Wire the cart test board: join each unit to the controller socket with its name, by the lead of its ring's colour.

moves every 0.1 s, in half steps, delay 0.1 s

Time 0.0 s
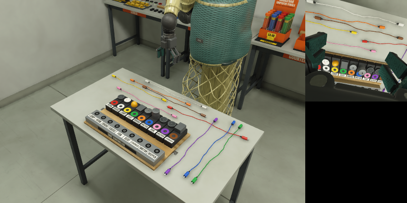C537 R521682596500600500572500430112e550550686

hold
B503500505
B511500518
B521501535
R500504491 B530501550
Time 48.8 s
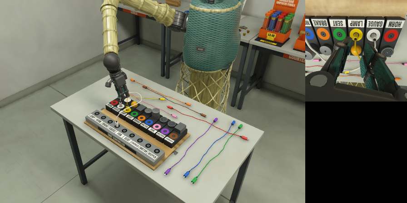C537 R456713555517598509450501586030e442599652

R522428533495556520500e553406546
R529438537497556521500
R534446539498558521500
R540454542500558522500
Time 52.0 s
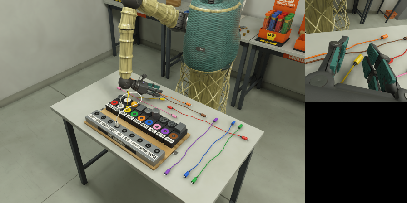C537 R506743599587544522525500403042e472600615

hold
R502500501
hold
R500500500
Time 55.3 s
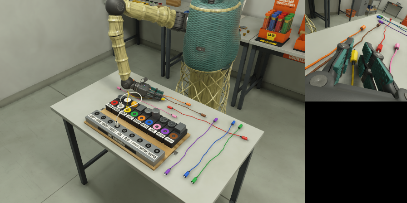C537 R510750598593530478477500403022e446615632

R508508497
R508508497
R500500500
hold
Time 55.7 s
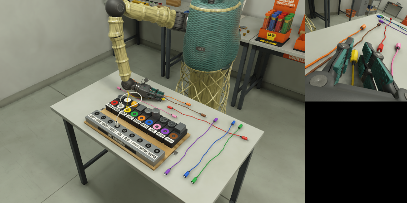C537 R511751598593530478477500403022e446616631

hold
hold
hold
hold
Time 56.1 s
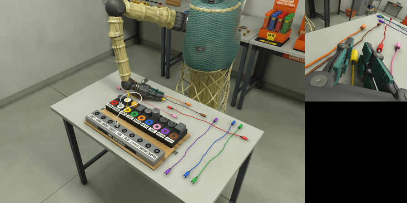C537 R511751598593530478477500403022e446616631

hold
R503498499499500502478
hold
hold
R500500500
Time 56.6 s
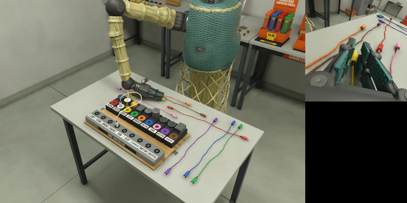C537 R511750598593530478477499403015e446615632

R500492500
R500456500
R500424500
R502440501
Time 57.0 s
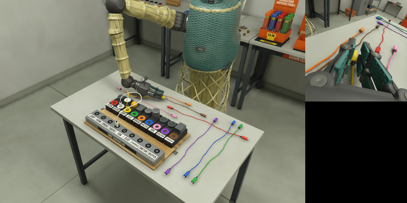C537 R510744597593531478477499403014e446612633

R502478501
R500500500
hold
hold
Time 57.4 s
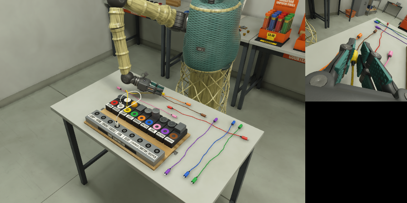C537 R510739598593530478477499403014e448605637

hold
R504498500
hold
R502500501
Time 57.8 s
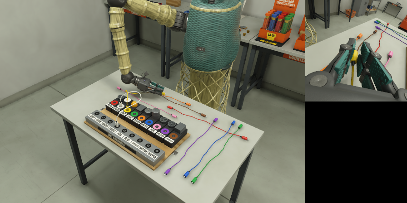C537 R511739598593531478477499403014e448605637

hold
hold
hold
R501464498501492507500e539450493
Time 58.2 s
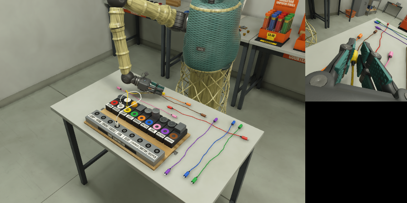C537 R511739598593531478477499403014e448605637

R501426494503484517500
R502402487505474527500
R500394482504466533500
R493396479502460537500e659374489
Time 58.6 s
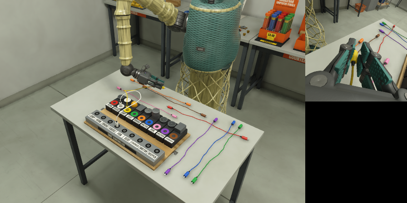C537 R511723596589544492491499400014e462587636

R484402479499458538500e662392493
R478410478497456538500
R472414475492454539500
R463424475489452539500
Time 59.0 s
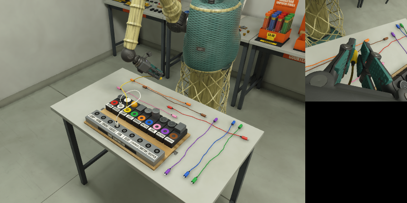C537 R507703592572568516522499403014e495563636

R455436473486450538500
R449448473482448536500
R442460473479448534500
R435474477476446531500
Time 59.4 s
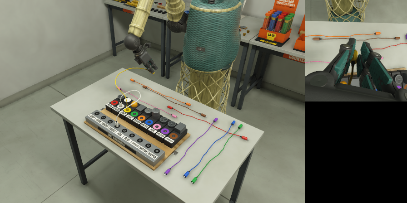C537 R497690586542586528557499418014e517554639

R433484478475446528500e530484517
R430490479472444524500
R429496481471444522500
R426498483470442516500
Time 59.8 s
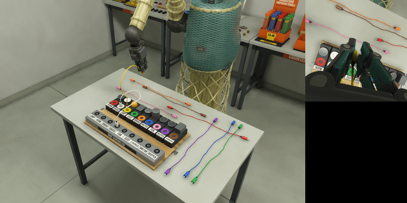C537 R482687582514597521585499447014e522550643

R421500483470442512500
R420502481471442508500
R418502480472442506500
R416502476474442503500
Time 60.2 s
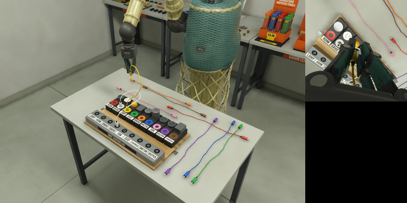C537 R465687578502600503599499488014e509549653

R414500475476442499500
R412502475479442497500
R411504472480442495500
R411504467483442494500
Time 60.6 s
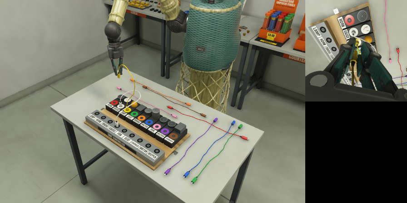C537 R447687572506599488595498531014e482555666

R411502463486444493500
R411502458487446494500
R412504457490446493500
R411508454492446494500
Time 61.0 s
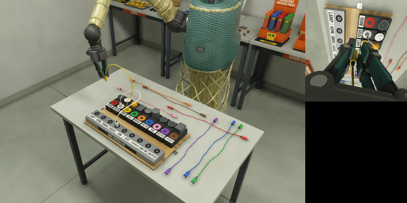C537 R427688564517597484573498568014e455573673

R412514452492446494500
R417528452494448495500
R423542453497450496500
R439564457499450497500
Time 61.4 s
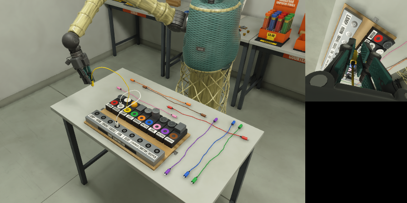C537 R408692554528595489541498591014e439594665

R458586464499450497500
R477606473498452499500
R497616483498456499500
R517616493499468502500
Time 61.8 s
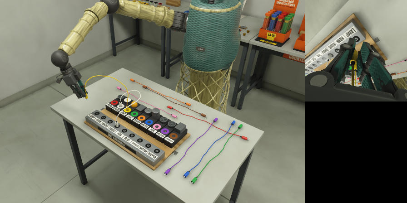C537 R399712547533594500505498600014e435616648

R533608496499480502500
R549572500
R556538503
R540512504
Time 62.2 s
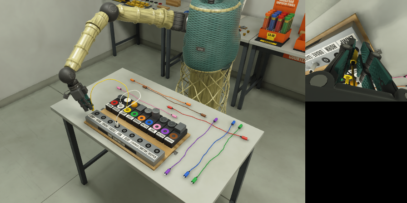C537 R406732547532595504492499600014e435626642

R517502502
hold
hold
R502498501
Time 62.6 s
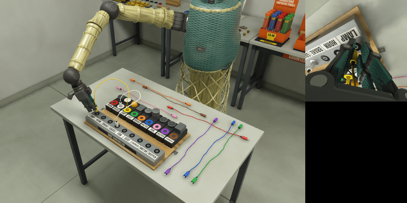C537 R409733547532595504492499600014e435624643

R504496502500498500500
hold
hold
R502506501
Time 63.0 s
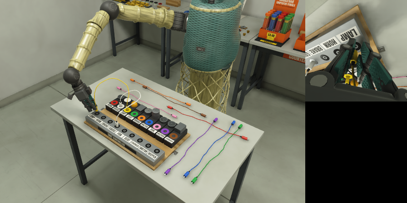C537 R410733547532595504491499600014e435624643

R504510502499500502500
R504510502
R502508501
R503508499
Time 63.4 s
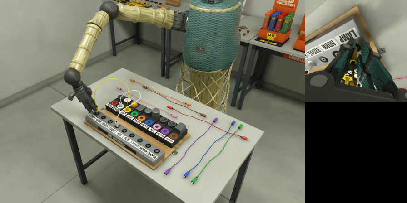C537 R410735548532595504491499600014e435624643

R503508499
R502506501
R502508501
R502510501
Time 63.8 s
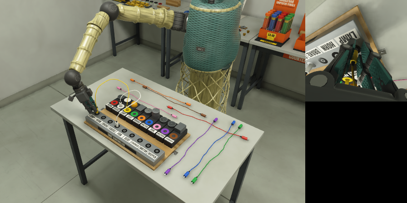C537 R410736547532595503491499600014e434625643

R502510501
R502510501
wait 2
R502518501501500503500
R502524501
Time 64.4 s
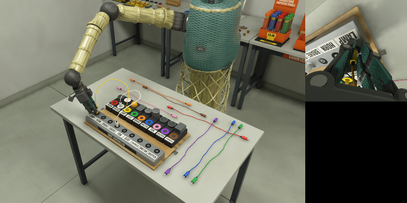C537 R410737547532595503491499600014e434626642

R502526501
R502528501
R502530501500498504500
R502528501
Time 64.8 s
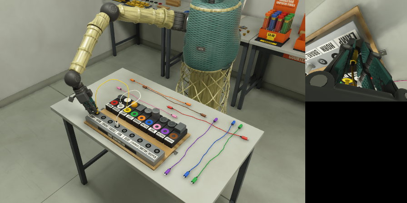C537 R410737547532595503491499600014e434627642

R502512501501500503500
R502500501
R502498501
hold
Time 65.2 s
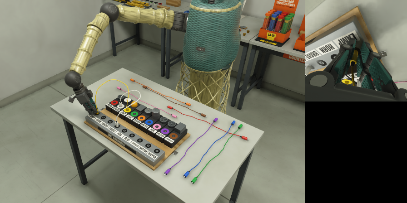C537 R410738547531595504491499600014e434626642

R502498501
hold
R502498501500500500515
hold
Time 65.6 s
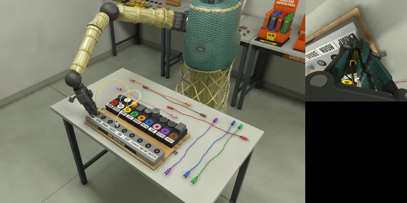C537 R410738547531595504491499600014e435626642

hold
hold
R502492501
R502460501501502503500
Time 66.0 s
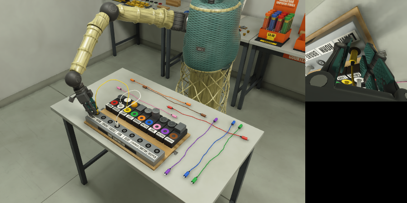C537 R410738548531595504491499600030e434626642

R504422502500508504500
R513394506500520509500
R520386514500534513500
R533388519501542516500
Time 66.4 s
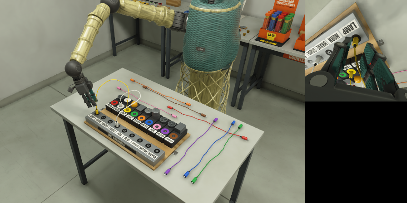C537 R411721549526596500502499600030e436615647

R548398521505544518512
R562412524506546519500
R574424526508548520500
R584440528509550518500
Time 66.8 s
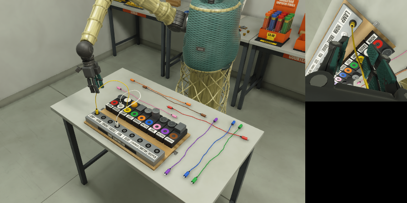C537 R422700554512599496536500593042e447589656

R591454529512550517500
R592468530514550516500
R593476528516552517500
R594484526517552515500
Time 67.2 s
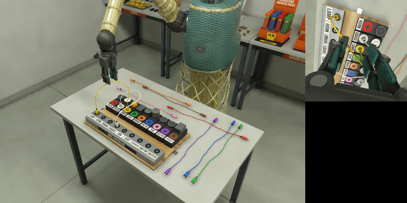C537 R441691560498600502569500573042e471567654

R596490523519554512500
R596494523520554510500
R592498521522554509500
R593498519524556505500
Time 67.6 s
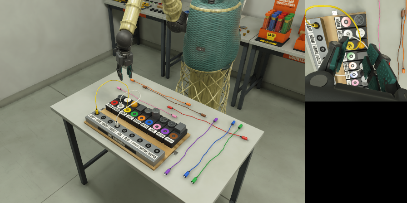C537 R462688566492598517592501540042e499557644

R595498516525556503500
R593498515524556501500
R590500516523556498500
R589500515524558496500
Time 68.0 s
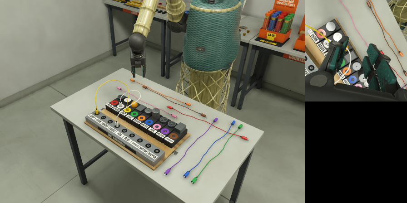C537 R481688570500594535600501498042e520556634

R590500513524558492500
R589498510523558489500
R586498511522558486500
R585498513520558486500
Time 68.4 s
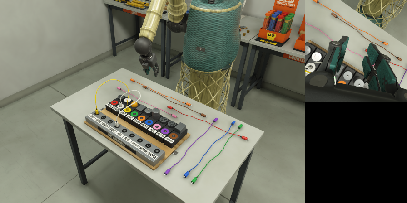C537 R500687574522586546590501456042e528559628

R585500513520558483500
R584502515519558480500
R584508515515560478500
R581516516511560477500
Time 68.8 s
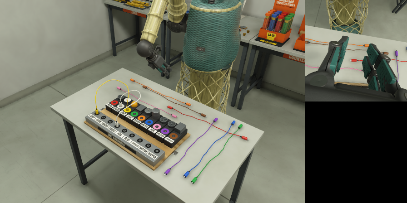C537 R519688577551576541562501422042e529559628

R580524515510558476500e466498510
R577536516508558475500e459502506
R573548516506558474500e442510505
R562560515502558474500e420522499
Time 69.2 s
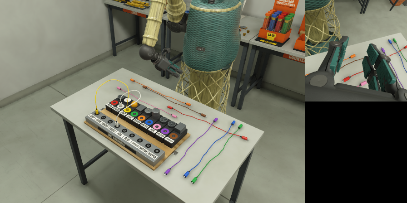C537 R535694581576563518523500403042e523558630

R553574515499556475500e401536489
R543584512498554477500e380556481
R537592511495552478500e361582474
R528598511493550479500e354606466
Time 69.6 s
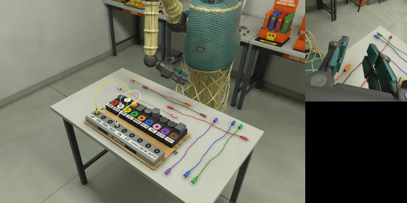C537 R546711584586548485482500402042e503566627

R520600510491546482500e380624450
R512600508494542486500e406634442
R509600504493538488500e418642444
R504590504493530492500e435634455
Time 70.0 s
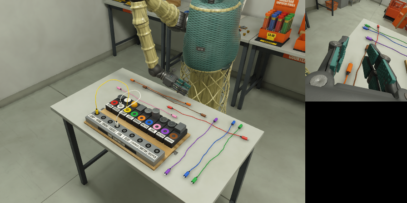C537 R550732586582536455451501413042e478591617

R499576502494520495500e455610464
R500548500e478570478
hold
hold
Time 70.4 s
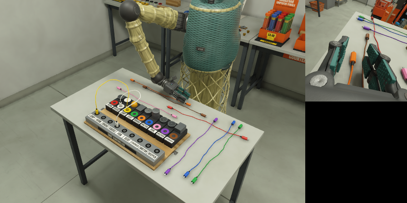C537 R550746587577531444441500419042e468614609

hold
hold
R500502500
R500502500
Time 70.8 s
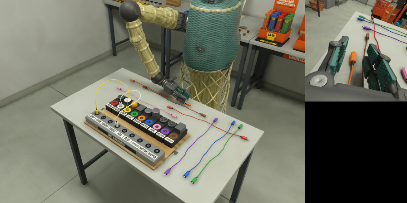C537 R550746587577531444441500419042e468614609

R498502499
hold
hold
hold
R504500497500498500500
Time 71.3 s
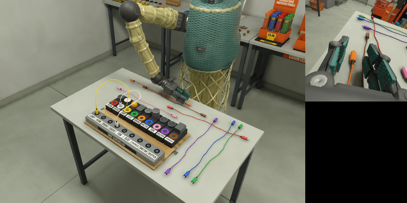C537 R550746587577531444441500419042e468614609

R507502495500496500500
R509504495500494500480
R506506496
R504510497
